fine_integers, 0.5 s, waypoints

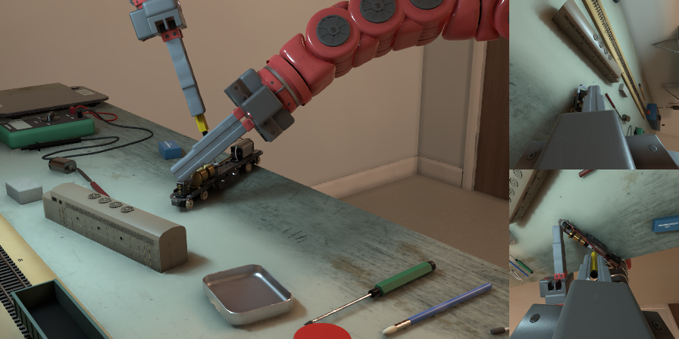R 592 -255 955, -15 28 -95, -54 -83 -16, 10. L 653 -186 899, 79 -22 -57, 44 -45 78, 0. Camera 991 447 1140, -54 -78 -32, -82 58 -3
59151,-25464,95494,-27837,7952,3289,987,65329,-18588,89922,20553,10916,8790,0

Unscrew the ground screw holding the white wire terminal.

59234,-25472,95443,-19276,23575,4859,54,65336,-18572,89777,20586,10931,8772,0
